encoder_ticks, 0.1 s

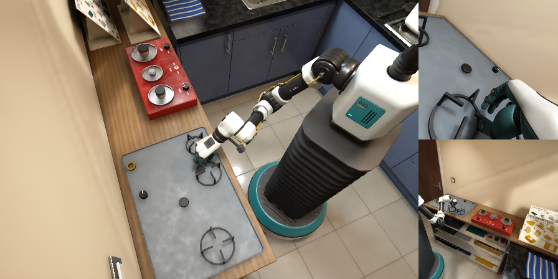R joints 1 27 117 8 -75 27, 463 -366 988, 14 -5 -99, 95 -28 15, 18, tips 15 30 125, 24 63 126, 6 63 125, -10 40 66, -22 39 60. Torso joints 442. Base. Camera 769 -45 1975, -35 -34 -87, -69 73 0
2063,2355,3379,2144,1199,2358,18,15,30,125,24,63,126,6,63,125,-10,40,66,-22,39,60,442,0,0,2048

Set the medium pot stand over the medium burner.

2056,2345,3365,2135,1219,2353,18,15,30,124,24,63,126,6,63,125,-10,40,66,-21,39,60,442,0,0,2048
